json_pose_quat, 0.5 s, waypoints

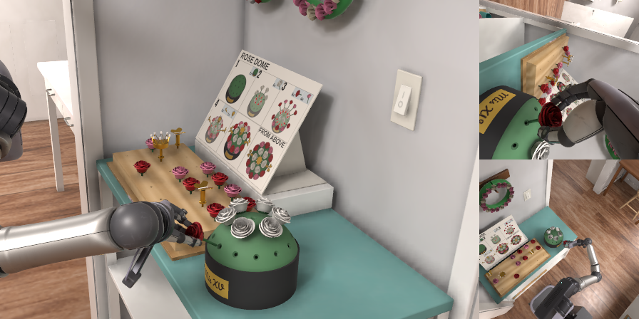R 355 -421 991, 81 9 -58, -4 100 9, 36, tips 13 13 104, 20 61 105, 5 62 105, -8 36 47. Base. Camera 35 -1230 1503, 42 82 -39, 89 -45 3
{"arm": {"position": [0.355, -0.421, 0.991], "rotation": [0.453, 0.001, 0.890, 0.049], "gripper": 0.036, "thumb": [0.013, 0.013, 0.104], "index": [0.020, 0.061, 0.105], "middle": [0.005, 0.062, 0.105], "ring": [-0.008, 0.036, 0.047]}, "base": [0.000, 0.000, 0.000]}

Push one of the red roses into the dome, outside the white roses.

{"arm": {"position": [0.366, -0.420, 0.983], "gripper": 0.020, "thumb": [0.014, 0.022, 0.103], "index": [0.020, 0.056, 0.104], "middle": [0.005, 0.058, 0.104]}}
